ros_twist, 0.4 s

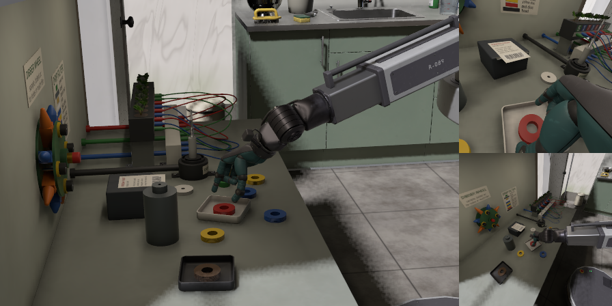R 736 103 860, 37 24 -90, 49 -87 -3, 41, tips 15 6 122, 15 88 122, 6 36 87, -9 31 78, -18 32 70. Camera 907 1580 1486, -12 -94 -33, -99 13 -2

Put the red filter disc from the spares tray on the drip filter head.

twist: {linear: {x: -0.003, y: -0.017, z: -0.023}, angular: {x: 0.00, y: 0.00, z: 0.00}}
gripper: {position: 0.041}
thumb: {thumb_x: 0.000, thumb_y: 0.000, thumb_z: 0.000}
index: {index_x: 0.000, index_y: 0.000, index_z: 0.000}
middle: {middle_x: 0.000, middle_y: 0.000, middle_z: 0.000}
ring: {ring_x: 0.000, ring_y: 0.000, ring_z: 0.000}
little: {little_x: 0.000, little_y: 0.000, little_z: 0.000}
